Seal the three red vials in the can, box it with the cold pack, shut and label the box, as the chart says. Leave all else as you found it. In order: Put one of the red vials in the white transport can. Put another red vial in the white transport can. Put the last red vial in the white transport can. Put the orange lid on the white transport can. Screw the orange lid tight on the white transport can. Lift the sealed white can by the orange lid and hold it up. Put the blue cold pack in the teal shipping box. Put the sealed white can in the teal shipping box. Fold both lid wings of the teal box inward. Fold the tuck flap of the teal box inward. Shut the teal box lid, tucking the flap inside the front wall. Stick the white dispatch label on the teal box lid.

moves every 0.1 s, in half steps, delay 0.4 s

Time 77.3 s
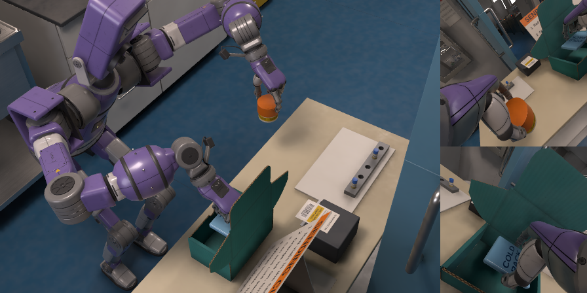C547 R486790459500600500581500441039t515511624i515586626m506545563r490543556e395751447 L515770544500600500431500572037t515489624i516419626m506455563r490457556e488746632

R500560500
R498556501
R498552501
R500538500
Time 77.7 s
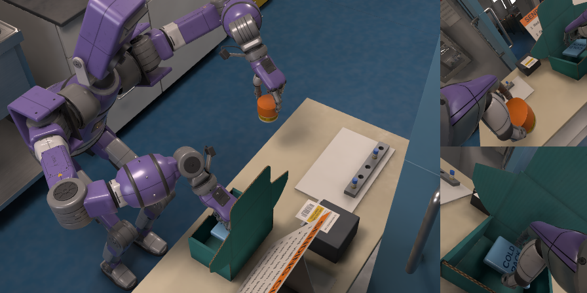C547 R487802460500600500581500441039t515511624i515586626m506545563r490543556e395756446 L515770544500600500431500572037t515489624i516419626m506455563r490457556e488746632

R500526500t501515498i502485499
Rt500505500i500495500
R500502500t500499500i500501500
Rt500499500i499501500
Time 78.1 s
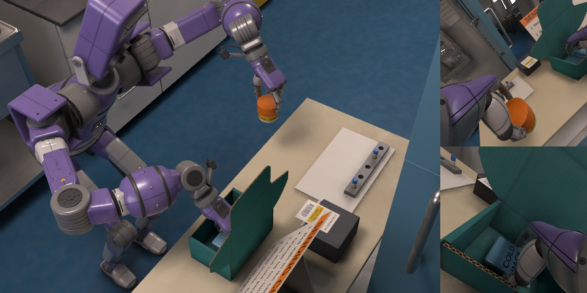C547 R486813460500600500581500441039t515511624i515586626m506545563r490543556e395762446 L515770544500600500431500572037t515489624i516419626m506455563r490457556e488746632

Rt500498500i500502500
Rt500498500i500502500
R500500500t500497500i500503500
Rt500496500m500500501r500499501
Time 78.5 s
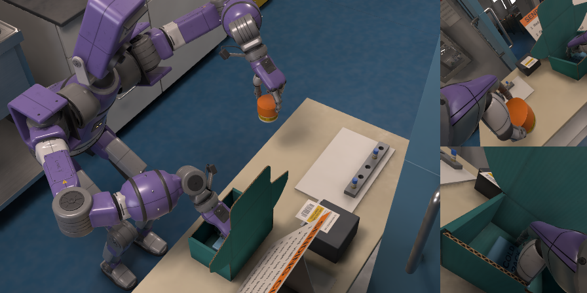C547 R486816460500600500581500441042t515509624i515587626m506545563r490543556e395763446 L515770544500600500431500572037t515489624i516419626m506455563r490457556e488746632

R500496500t500496500i500501500m500499505r500498505 L498500496
R500472500i500499500m500500506r500497507 L492502475500498500500
R500446500m500500506r500498507 L487504449500496500500
R500426500m500500506r500499505e501456502 L481506427500494500500
R499414498t500503500i501499500m500499505r500500504 L478508413500492500500
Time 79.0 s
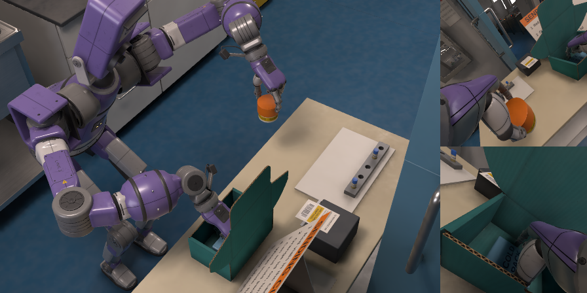C547 R486815460500600500581500441047t515505624i514590626m506544566r490542559e395762446 L515770543500600500431500572037t515489624i516419626m506455563r490457556e488746632

R496412495t500505500i501496500 L477508411500492500500
R491412491i500496500r500500501 L476508407500492500500
R472424474t500504500i500496500 L476508407500492500500e510480411
R452436456t500504500i500496500 L474508408499492498500e503478410
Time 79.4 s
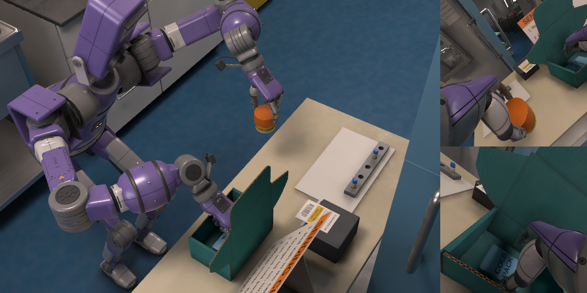C547 R486801460500600500581500441047t515504624i515589626m506544573r490540565e395755446 L512771529500600500428500569037t515489624i516418626m506455563r490457556e493743620

R444446443505500496500t500504500i500496500 L474506408499492498500e499482410
R444452434509500491500t500504500i500496500 L475508410498492501500e494484408
R446458424516500483500t500503500i500495500 L474510408498492501500
R450464420523500478500t500503500i500495500 L471510412499494498500
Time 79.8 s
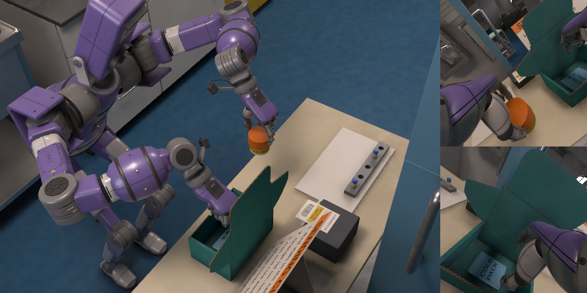C547 R481785454500600500581500441039t515510624i515584626m506543574r490540566e389749445 L507773510500600501424500565037t515489624i516418626m506455563r490457556e495738600

R455468415527498474500t500503500i500495500e419522488 L467510414499496498500
R458472416530498470500t500504500i500495500e430522493 L466508414499496498500
R464476424526498472500t500504500i500495500e445522497 L462510416
R468482433524498475500t500504500i500494500e460520499 L460510417
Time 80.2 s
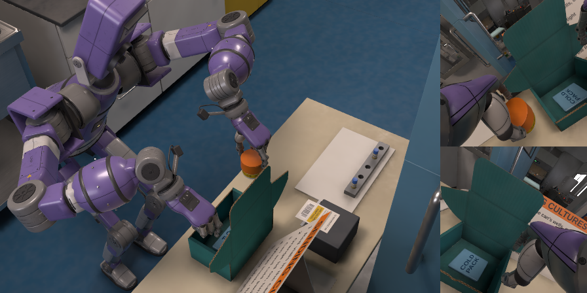C547 R470775439512599512581497441032t515514624i515579626m506543574r490540566e372751441 L501775490500600501420499561037t515489624i516418626m506455563r490457556e493736580

R476486449518500482500t500504500i500494500e471510500 L461510423498500501500
R484490468512500488500t500504500i500494500e483508501 L465510431
R493494486505500493500t500504500i500494500 L473506449
Rt500504500i500494500 L484502468
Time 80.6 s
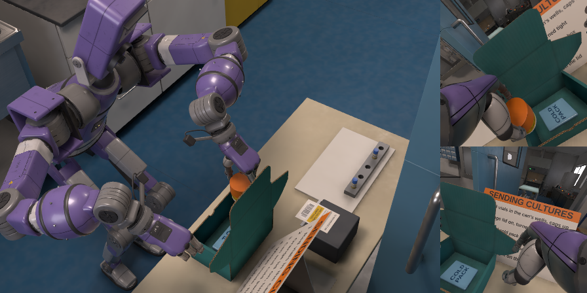C547 R462769422532589533581492442024t515519624i515572626m506543574r490540566e359755440 L492778470500600501419500559037t515489624i516418626m506455563r490457556e486736561

Rt500504500i500494500 L492502484
Rt500504500i500494500
Rt499505500i500494500 L500500500
Rt500505500i501494500
